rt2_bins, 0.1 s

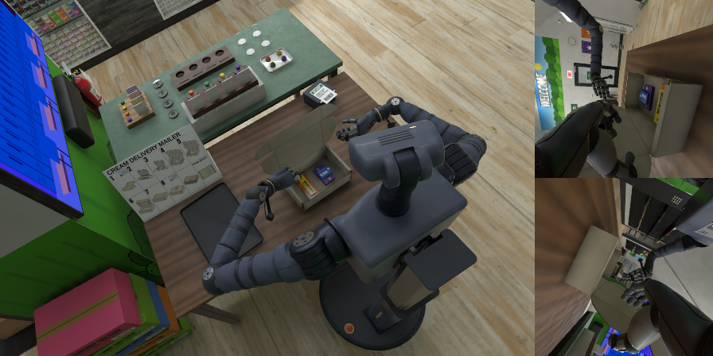R 517 -196 964, 73 63 -26, -65 76 0, 62, tips 15 8 124, 21 85 125, 4 85 125, -12 86 121, -27 88 109. L 473 113 950, 63 -29 -72, 32 94 -10, 36, tips 15 -12 111, 15 -82 112, 7 -43 74, -10 -41 66, -22 -39 59. Base. Camera -156 301 2111, 50 -9 -86, -49 -85 -19

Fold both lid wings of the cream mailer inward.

0 128 128 128 128 128 128 89 128 128 128 128 128 128 128 128 128 128 128 128 128 128 128 131 136 130 123 113 118 153 128 130 131 128 127 131 128 128 128 128 128 128 128 128 128 128 128 128
